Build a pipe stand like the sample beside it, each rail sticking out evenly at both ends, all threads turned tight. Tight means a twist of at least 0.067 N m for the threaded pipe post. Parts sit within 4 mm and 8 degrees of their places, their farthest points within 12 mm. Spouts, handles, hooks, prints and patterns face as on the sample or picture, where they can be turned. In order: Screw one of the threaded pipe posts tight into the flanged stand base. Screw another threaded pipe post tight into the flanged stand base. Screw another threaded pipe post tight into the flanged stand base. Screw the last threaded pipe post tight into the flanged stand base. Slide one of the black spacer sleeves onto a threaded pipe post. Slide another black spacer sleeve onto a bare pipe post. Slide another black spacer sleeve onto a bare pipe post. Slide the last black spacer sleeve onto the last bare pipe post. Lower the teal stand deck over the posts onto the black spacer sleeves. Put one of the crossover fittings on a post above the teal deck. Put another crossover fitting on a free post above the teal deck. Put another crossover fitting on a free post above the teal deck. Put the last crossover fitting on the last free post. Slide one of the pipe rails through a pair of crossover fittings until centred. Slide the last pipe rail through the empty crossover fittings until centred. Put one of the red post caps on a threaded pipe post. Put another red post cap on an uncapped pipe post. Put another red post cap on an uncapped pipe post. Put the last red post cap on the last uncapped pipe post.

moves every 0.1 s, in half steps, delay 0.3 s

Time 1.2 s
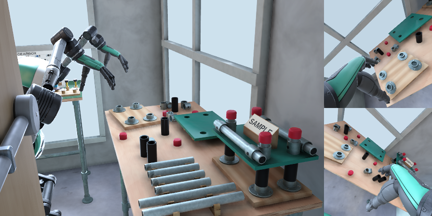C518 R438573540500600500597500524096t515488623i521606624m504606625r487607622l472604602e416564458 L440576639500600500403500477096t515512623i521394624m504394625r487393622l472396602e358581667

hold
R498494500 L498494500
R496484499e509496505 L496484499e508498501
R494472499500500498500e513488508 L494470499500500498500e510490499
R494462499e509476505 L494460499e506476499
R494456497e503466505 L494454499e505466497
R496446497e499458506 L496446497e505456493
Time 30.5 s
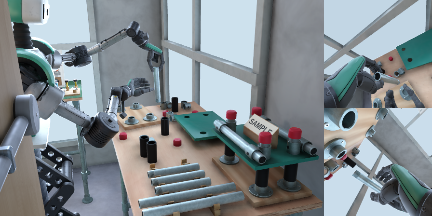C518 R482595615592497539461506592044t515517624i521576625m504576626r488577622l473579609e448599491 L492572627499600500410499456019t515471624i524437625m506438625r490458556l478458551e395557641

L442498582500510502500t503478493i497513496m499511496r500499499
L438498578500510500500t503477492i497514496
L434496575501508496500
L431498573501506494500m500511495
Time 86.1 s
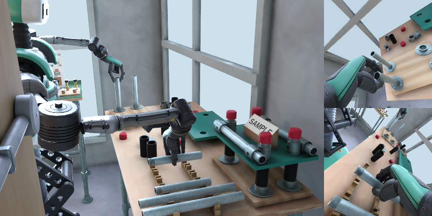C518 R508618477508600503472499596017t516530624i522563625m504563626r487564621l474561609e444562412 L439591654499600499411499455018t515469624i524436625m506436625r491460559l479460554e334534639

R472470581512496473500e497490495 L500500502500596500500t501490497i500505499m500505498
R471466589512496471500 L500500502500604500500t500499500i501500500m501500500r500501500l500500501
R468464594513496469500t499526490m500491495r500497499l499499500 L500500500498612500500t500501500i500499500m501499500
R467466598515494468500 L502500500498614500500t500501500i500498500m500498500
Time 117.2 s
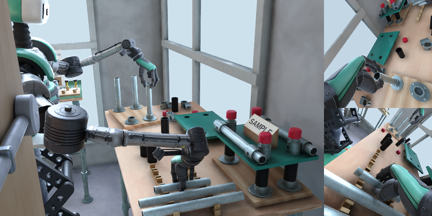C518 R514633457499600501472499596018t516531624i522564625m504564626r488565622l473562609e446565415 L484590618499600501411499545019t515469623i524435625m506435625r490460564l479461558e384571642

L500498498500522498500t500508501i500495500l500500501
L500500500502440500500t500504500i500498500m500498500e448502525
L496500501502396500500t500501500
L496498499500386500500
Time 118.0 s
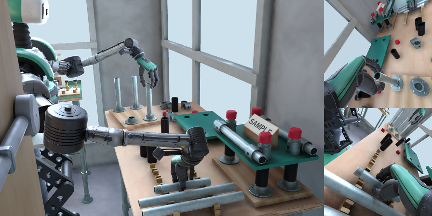C518 R514633457500600500472499596018t516531624i522564625m504564626r488565622l472562609e446565416 L483590618499600500406499534033t515477624i524429626m506429625r490460566l478461560e384570642

L502498498500386500500t500495500i500506500m500505500
L502498498500402500500t500495500i500506500m500505500
L502498500500478500500t500495500i500505500m500505500
L498500502500560500500t500498499i500502499m500501499
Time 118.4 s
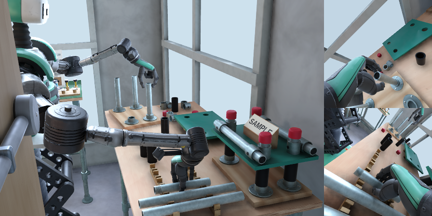C518 R514633457500600500472499596018t516531624i522564625m504564626r488565622l472562609e446565416 L483590617500600500407500464030t515476624i524431626m506430625r490460566l478461560e385570642

L495500503500604502500t501491497i499505498m500505498r500500498l501500499
Rl501497500 L496500501500614500500t501481493i498510496m500509496r500500497l501500497
L498500500498614500500t502475491i498515495m499513495
L500498502498614500500t501482494i499511497m500509496
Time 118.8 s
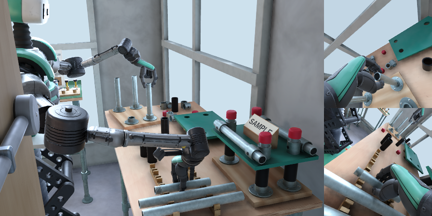C518 R514633457500600501472499596018t516531624i522564625m504564626r488565622l472562609e446565415 L484590617500600500406500465022t515472624i524435626m506434625r490460566l478461560e388571641

L502498502498614500500t501495499i500503499m500503499r500500501l500500501
L502498500498614498500t500501500i500498500m500499500r500500502
L502498500498614498500t500502500i499497500m500498500l500500502
L500498500498598500500t500502500i499497500m500497500
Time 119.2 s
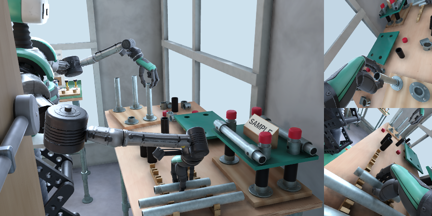C518 R514633457500600501472499596018t516531624i522564625m504564626r488565622l473562610e446565415 L484590618499600501416499554019t516469623i524436625m506435625r490460563l479461557e387571641

L500498498498522500500t500503500i500497500m500497500e517492494
L500498498500440500500i500498500
Rt501526490r500495498 L496500499500396502500
L494498499500388500500i500498500m500499500
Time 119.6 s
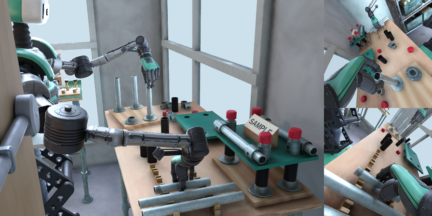C518 R514633457499600501472499596018t516531624i522564625m504564626r488565622l473562610e446565415 L484590618501600500458500591026t516473624i524432625m506432625r490460565l479461559e398570636

L498498498500386500500t499502500
L501498496500388500500r500500501l500500501
L501500496500388500500
L500500498500386498500t499499501i500502501m500502501
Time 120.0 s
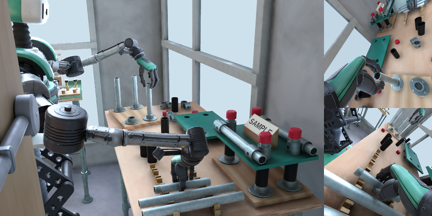C518 R514633457500600500472499596018t516531624i522564625m504564626r488565621l473562610e446565416 L483590618499600500406499534029t516474624i524430625m506430625r490460565l479461559e384570642

L500498498500386498500t500497501i500504501m500504501
L500498498500394500500i500505500m500504500e569508474
L502498498502432502500t500495500i500506499m500505499
L500498500502472502500t500497499i500503499m500503499
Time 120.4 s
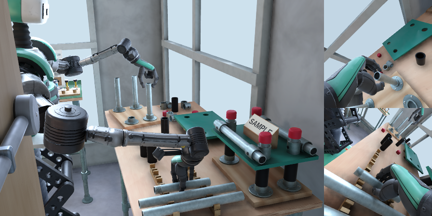C518 R514633457500600500472499596018t516531624i522564625m504564626r488565621l473562610e446565416 L484590617501600499411500455028t515475624i524431626m506432626r490460566l478461560e388571641

Lt501490497i499506498m500506498r500499498l501500498
Lt502480493i498510497m500510496r500500497
R500492498 L498500500500508500500t502479492i498512496m500511495l501500497
R500472498 L498500500500546500500t502478492i498513496m499512495r500500497l501500497
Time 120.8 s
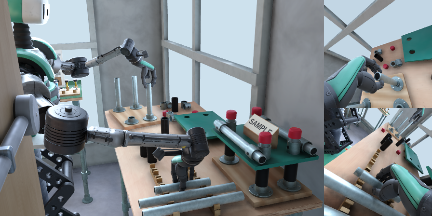C518 R514633457500600501472499596018t516531624i522564625m504564626r488565621l473562610e446566415 L484590617500600500429500430021t515471624i524435625m506434625r490460566l478461559e394571638

R500448502 L498500500500588500500t501480493i498512497m499511496r500500497
R493430519503500494500 L498500502500610500500r500500497l501500498
R484424540506498487500e477468474 L498500502498614500500t502477491i498512496m500512495r500500497l500500498
R475440563509496477500 L498500502498612500500l500500498
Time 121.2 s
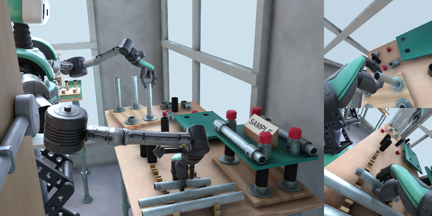C518 R514630457499600500472499596017t515531624i522564625m504564626r488566622l473561609e446565415 L484591617500600500415500447018t515469623i524436625m506435625r490460562l479461556e391571640

R470456583512496471500 L500500502498612500500t502483495i499509497m500508497
R464466592515494470500 L500500502498614500500t501494498i499503499m500503499r500500501l501500500
R464468594515494468500 L502500502498614500500t500501500i500499500m500499500l500500501
R466468596515494468500 L502500502498614498500t500501500i500499500m500499500
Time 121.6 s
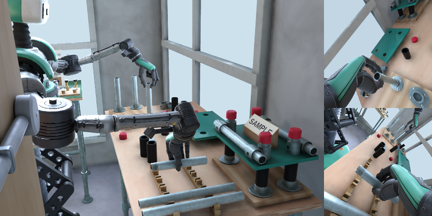C518 R510616470514599506470498595017t516531624i522564625m504564626r488565621l474560609e440559409 L484590617499600500406499535018t515469623i524437625m505435625r490460559l479461554e384569642

R464468596515494468500 L500500500498598498500t499502500i500498500m500498500l500500501
R464468594515492468500 L500500500500522500500t499502500i500498500m500497500
R464468594517492468500 L500500500502438502500t499504500i500496500m500496500
R464468594517494468500 L496500501502396500500m500498500e416500536
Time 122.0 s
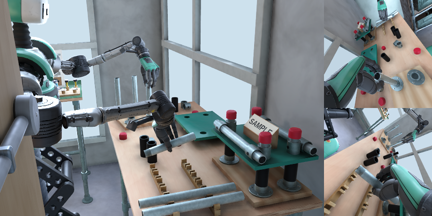C518 R504611487533593515466496594017t516531624i522564625m504564626r488565621l474560609e436557406 L484590618501600499453501588022t516472624i524435625m505434625r490460560l479461554e395570638

R464468596515494468500 L494498499500388498500t500502500i500497500m500499500r500500501l501500501
R466472596515492468500t499526490i498486495m500491496r501497499l499500500 L496498497500386498500t500501500m500499500r500500502l500500502
R468476594515492468500e529514522 L501500496500386500500t500501500m501499500r500499504
R468480594515494468500 L503500496500388500500i500499500l500500502
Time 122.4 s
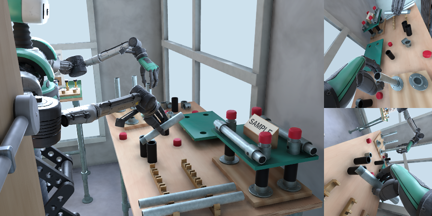C518 R498604507552581526461495592017t517531624i522564625m504564626r488564621l474560609e435557406 L484591618500600500421500561029t515475624i524431625m505431625r490460561l479461555e390570640

R466480596515494466500 L500498498500388500500t500498500i500502500m501502500r500500504l500500503
R464482598515492466500 L500498498502386498500t500497500i500505500m500504500
R466482596515492466500 L500498498502400498500m500505500
R468484596515494468500 L500498500502478500500t500497501i500505500m500505500
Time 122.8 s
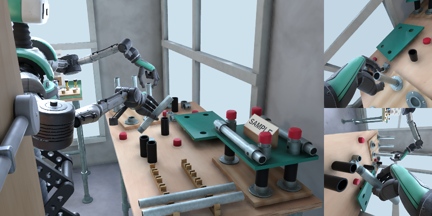C518 R491599530570561538455496589017t517532624i520564625m504563625r488564621l473559609e443563412 L484591617500600499403499474031t515476624i524430625m506430625r491460565l479461558e384569642

R468482596515494468500 L500500500500562502500m500499500
R465482598515494466500 L495500503500604502500t500497501m500499500
R465482598515494466500 L495498503500612500500t501496499i499502499m500503499r499500499
R470484597515494466500t498525490r500498500l500501500 L498498502498614500500t501486495i499508497m500509497r500500497l500500498
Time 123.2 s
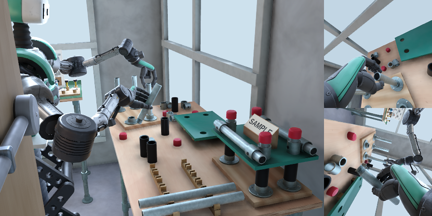C518 R485595549578542546450497587017t517532624i520564625m504563625r488564621l473559609e449573421 L484591617500600500415500448023t515473624i524435625m506434625r491460566l479461559e391570640

R472486593513494468500 L500500500498614500500t502482493i498511496m499511496r500500498l501500498
R476490581510496471500 L500498500498614500500t501488496i499507498m500507497
R481490564509496477500 L500498500498614498500t500499500i499499500m500499500r500500501l500500501
R489496535 L500498500498614500500t499506501i500494501m500495501r500500502l500500502
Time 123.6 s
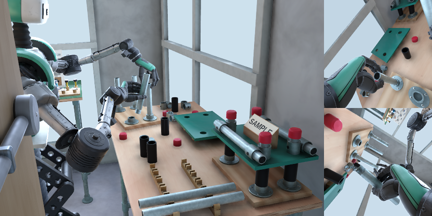C518 R478590572583514554446501584017t516532624i520564625m504563625r488564621l473560609e451594443 L484591618499600501406499535019t515470624i524436625m506435625r490460564l479461558e384569643

R497498510 L500498498498598500500t499507501i500494501m500494501
R500500498500500498500 L501498496498522500500t499508500i500495500m500495500e517492494
Rt497525491i500485495r500497499l500499500 L500498498500438500500t500504500i500498500m500498500
L493498503502396500500t500501500
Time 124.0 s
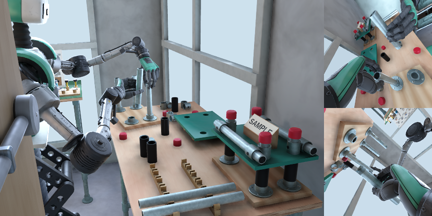C518 R475588581583503555445503583017t516532624i520564625m504564625r488564621l473561609e449599451 L484591618500600500459500591027t515474624i524431626m506431625r490460566l479461559e399569637

L494498501500388500500
L498498498500386498500
L501498494500386498500
L501498494500388500500
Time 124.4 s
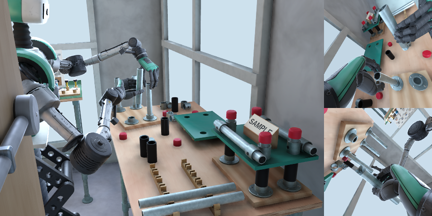C518 R475588581583502555445503583017t516532624i520564625m504564625r488564621l473560609e449600451 L484591618500600500421500562033t515477624i524429626m506429625r490460566l479461559e390569641

L500498498500388500500t500497500i500504500m500503500
L500498498502386500500t500495500i500506500m500505500e553506483
L500498498502400500500t500495500i500506500m500505500
L500498498502478500500t500495500i500505500m500505500
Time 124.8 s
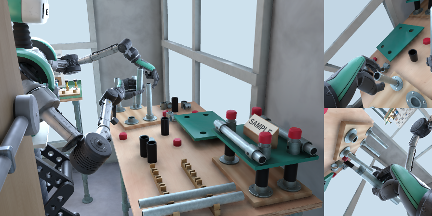C518 R475588581583502555445503583017t516532624i521564625m504564625r488564621l473560609e449600451 L484591617500600499401500484033t515477624i524429626m506429625r490460566l479461559e382568643

L500500500500560502500t500498499i500502499m500501499
L495500503500604502500t501490497i499505498m500505498r500499498l500500499
L495500503498614500500t502480493i498509497m500509496r500500497l500500497
Rt496525490r500498500 L498500502498614498500t502474491i498513496m500512495
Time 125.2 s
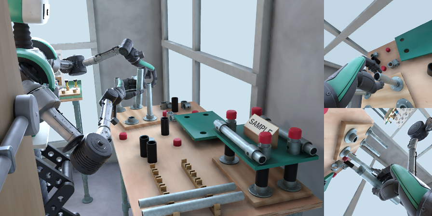C518 R476588580583502555445503583017t516532624i521564625m504564625r488564621l473560609e449600451 L484591617500600500415500448022t515472625i524436626m506434626r490460566l479461559e390569640

L500498502498614498500t501482494i498510497m500509496r500500498l501500499
L500498502498614500500t500495499i500503499m500503499r500500501l500500501
L502498502498614500500t500502500i500499500m500499500l500500502
Rr500496499 L502498500498614500500t500502500i500498500m500498500r500500502
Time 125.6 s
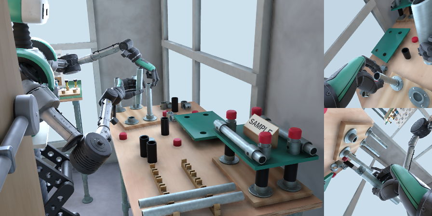C518 R475588581583502555445503583017t516532624i521564625m504564625r488564621l473560609e449600451 L484591617500600500403500525018t516469623i524436625m506435625r491460564l479461557e382568643

L500498498498600500500t499503500i500498500m500498500
L500498498498524500500t499503500i500498500m500497500
L500498498500440500500i500498500e448498525
L494498499500398500500t500502500i500498500
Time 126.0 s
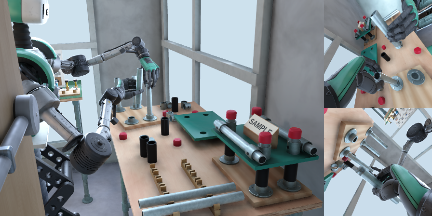C518 R475588581583502555445503583017t515532624i521564625m504564625r488565622l473560609e449600451 L484591618500600500452500587023t516471624i524434625m506433625r491460565l479461559e394569639

R494496501500500500500 L492498497500388500500t500501500i500498500
R498496500 L499498496500388498500t500502500
L501498496500388498500m500499500r500500501l500500501
L501500496500388500500
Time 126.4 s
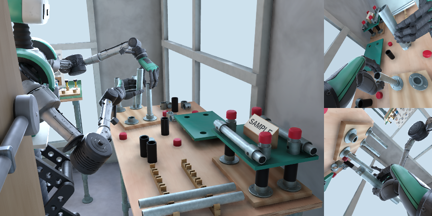C518 R475588581583502555445503583017t515532624i521564625m504564625r487564622l473560609e449600451 L484591618500600500421500561028t516474624i524431625m506430625r491460565l479461559e389568641

L500498498500386500500t499499500i500503500m500502500
L502498498500386500500t499497500i500505500m500504500
L502498498500394500500
L500498498502432500500t500497501i500505500m500504500
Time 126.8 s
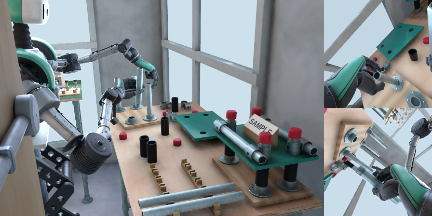C518 R475588581583502555445503583017t515532624i521564625m504564625r487564622l473560609e449600451 L484591617499600500401500484030t516475624i524430625m506430625r491460566l478461560e382567644

L498498500502472500500t500498501i499501500m500504500
Lt500497500m500499500
Lt501496499i499503499m500502499
L498500500t501486495i499509497m500507497r500500498l501500498
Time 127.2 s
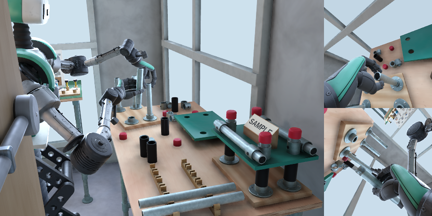C518 R476588581583502555445503583017t515532624i521564625m504564625r487564622l473560609e449600452 L484591617501600500428500431023t515472624i524435626m506433625r491460566l478461560e393569639

Lt502478492i498514495m499512495r500500497
L500500500500524502500t501483495i498511497m499509497l501500497
L498500500500568502500i498511497m499509497r500500497l501500497e450486523
L498500500500602500500t502482494r500500497
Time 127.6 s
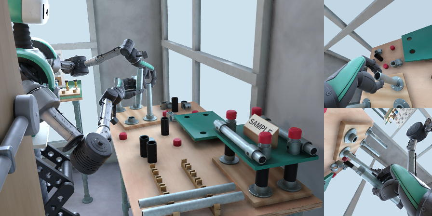C518 R475588581583502555445503583017t515532624i521564625m504564625r487564622l473560609e449600452 L484591617501600500429500430020t515470624i524436625m506435625r491460565l479461559e394570639

L498502502498612500500t502479493i499512497m500509497l500500498
L498502502498612500500t502477492i498514496m500511496r499500497l500500498
L500502502498614500500t502476491i498515495m500512495l500500498
L500502502498614500500m500511495r500500497l500499498
